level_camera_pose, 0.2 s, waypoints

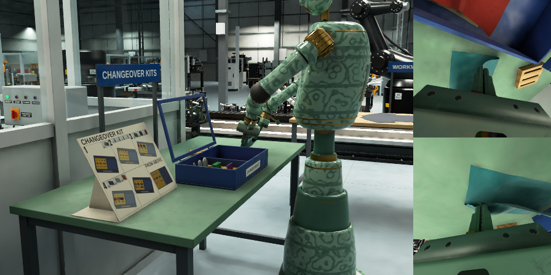R 280 429 2426, -42 90 -8, 18 -1 -98, 2. L 187 426 2155, -25 95 17, -93 -28 25, 2. Base. Camera 504, 0 17 98, 100 1 0
R570607857458590492518499402002 L547607789475595517407472525002 B500500500

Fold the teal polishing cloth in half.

R573611856459591492519500402000 L550610788477596516407474525000 B500501500
